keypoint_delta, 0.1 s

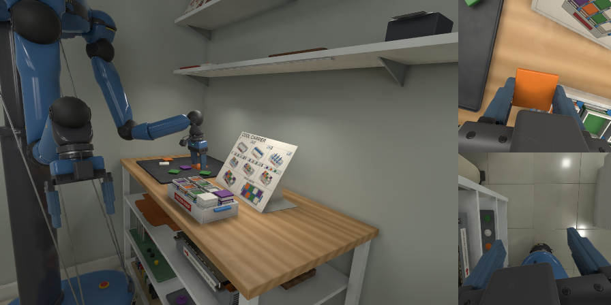R -296 266 516, 22 95 -22, -71 0 -70, 94. L -123 318 1186, 11 99 11, 67 1 -74, 57. Base. Camera 1232, 1 20 98, 100 -6 0

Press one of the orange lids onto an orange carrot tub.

R500500500 L499500455491500500511501491 B500500500
